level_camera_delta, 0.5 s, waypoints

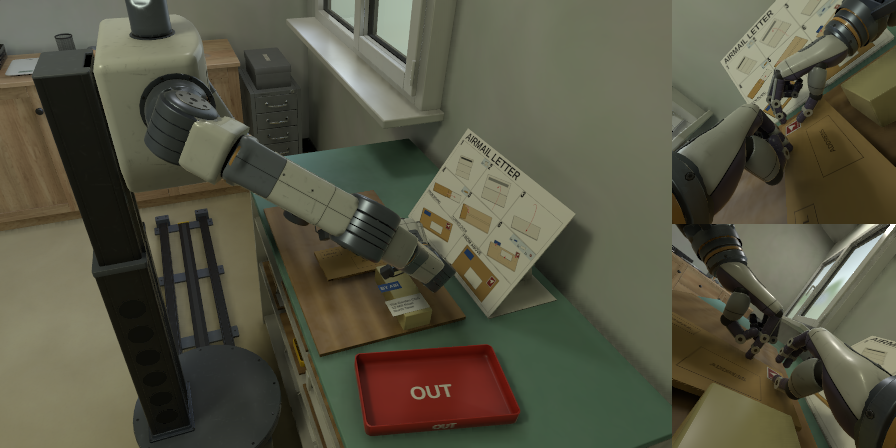R 160 804 1021, -19 72 67, -19 -70 69, 18, tips 15 31 124, 24 64 126, 7 64 126, -10 40 66, -21 39 59. L 102 816 1032, 41 90 13, -85 43 -29, 0, tips 21 -44 80, 18 -43 123, 7 -44 74, -10 -40 66, -23 -38 59. Base. Camera 854, 1 60 80, 100 -2 0

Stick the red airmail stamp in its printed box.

R498509506499500500514t498486502m500500500r500500500l501500499 L501505502500500501500t500500500i498497501m500500500r500500500l500500500 B500501500
